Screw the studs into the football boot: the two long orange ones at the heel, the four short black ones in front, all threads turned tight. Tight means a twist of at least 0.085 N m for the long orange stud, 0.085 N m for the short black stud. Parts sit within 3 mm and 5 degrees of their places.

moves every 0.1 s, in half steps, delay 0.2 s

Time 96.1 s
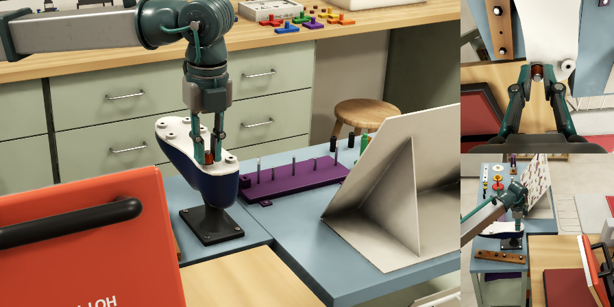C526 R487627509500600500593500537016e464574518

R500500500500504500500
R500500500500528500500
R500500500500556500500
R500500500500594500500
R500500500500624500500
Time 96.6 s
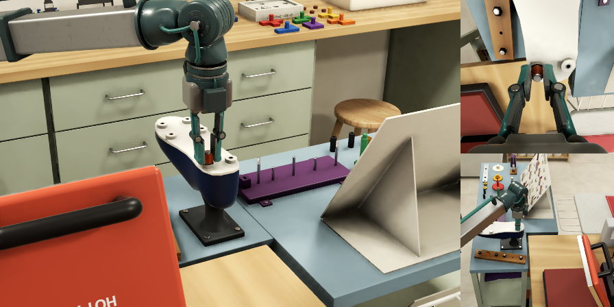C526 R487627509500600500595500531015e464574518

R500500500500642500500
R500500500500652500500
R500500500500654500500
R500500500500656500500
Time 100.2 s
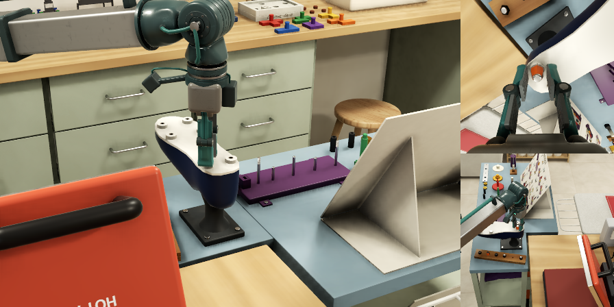C526 R487627509500600500511500599026e464574518

R500500500500376500500
R500500500500356500500
R500500500500348500500
R500500500500346500500
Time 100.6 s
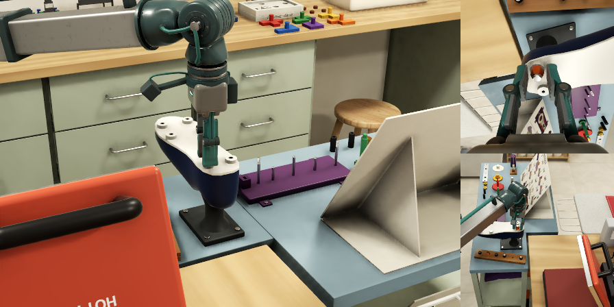C526 R487627509500600500456500590026e464574518

R500500500500346500500
R500500500500344500500
R500500500500344500500
R500500500500344500500
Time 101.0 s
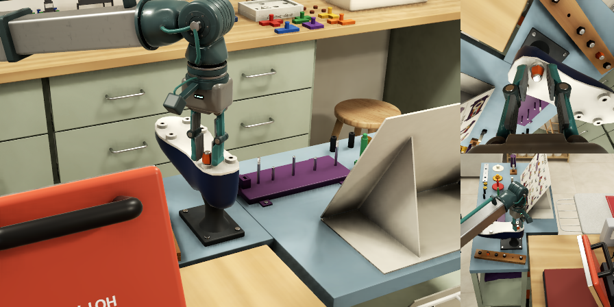C526 R487627509500600500404500529026e464574518

R500500500500344500500
R500500500500344500500
R500500500500344500500
R500500500500344500500
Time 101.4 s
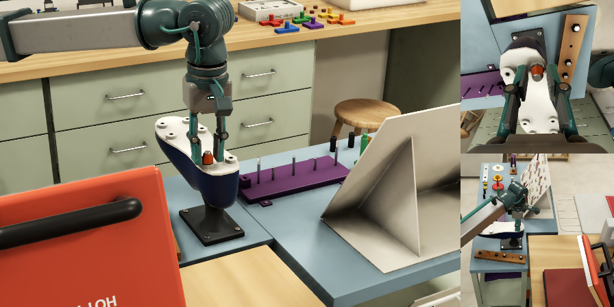C526 R487627509500600500414500448026e464574518

R500500500500344500500
R500500500500344500500
R500500500500344500500
R500500500500344500500
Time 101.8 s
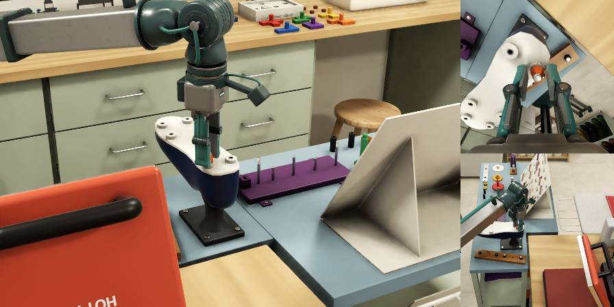C526 R487627509500600500481500402026e464574518

R500500500500346500500
R500500500500346500500
R500500500500344500500
R500500500500344500500
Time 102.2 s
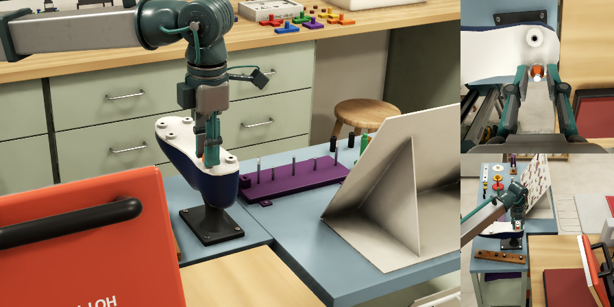C526 R487627509500600500559500419026e464574518

R500500500500344500500
R500500500500344500500
R500500500500352500500
R500500500500390500500
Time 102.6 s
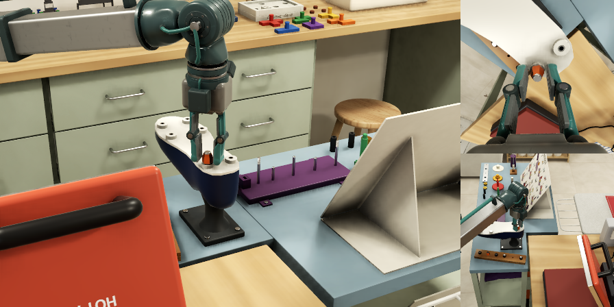C526 R487627509500600500599500490026e464574518

hold
hold
hold
hold
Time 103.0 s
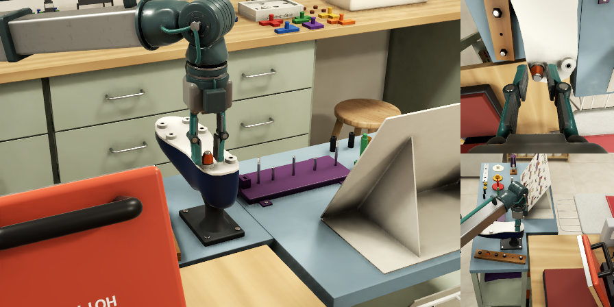C526 R487627509500600500593500536026e465574518

hold
R500500500500500500474
hold
hold
hold
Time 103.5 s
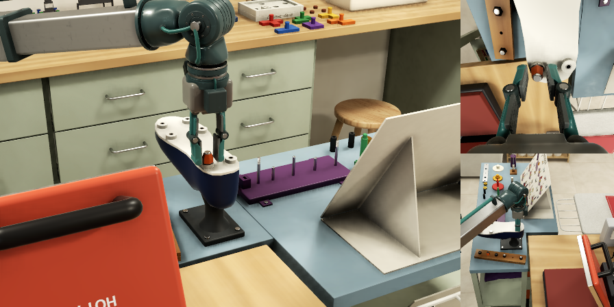C526 R487627509500600500593500537021e465574518

hold
hold
R500500500500504500500
R500500500500526500500
R500500500500556498500
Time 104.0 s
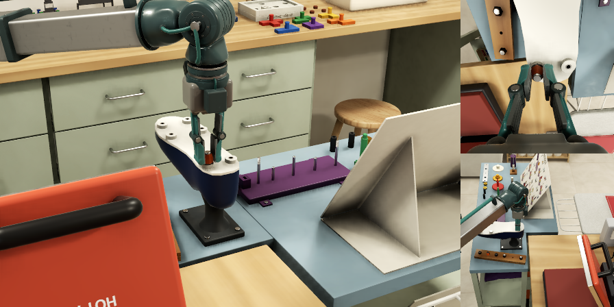C526 R487627509500600500593500537015e465574518

R500500500500594498500
R500500500500624500500
R500500500500642500500
R500500500500650500500
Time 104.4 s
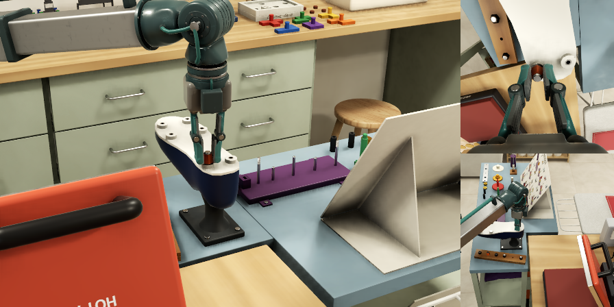C526 R487627509500600500600500507015e464574518

R500500500500654500500
R500500500500656500500
R500500500500656500500
R500500500500656500500
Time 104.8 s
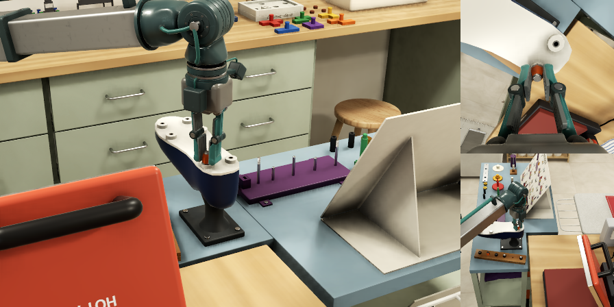C526 R487627509500600500575500434015e464574518

R500500500500656500500
R500500500500656500500
R500500500500656500500
R500500500500656500500
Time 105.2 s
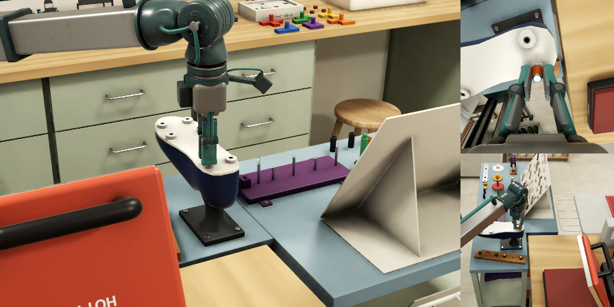C526 R487627509500600500501500400015e464574518

R500500500500656500500
R500500500500656500500
R500500500500656500500
R500500500500656498500
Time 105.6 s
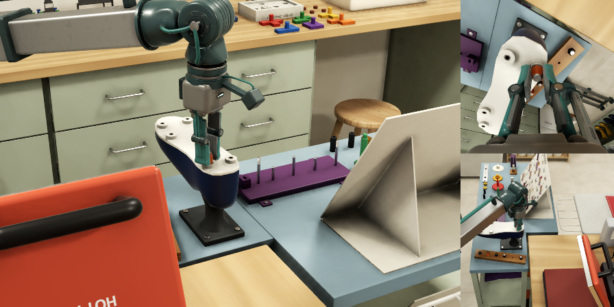C526 R487627509500600500427500432015e464575518

R500500500500656498500
R500500500500656498500
R500500500500656500500
R500500500500656500500
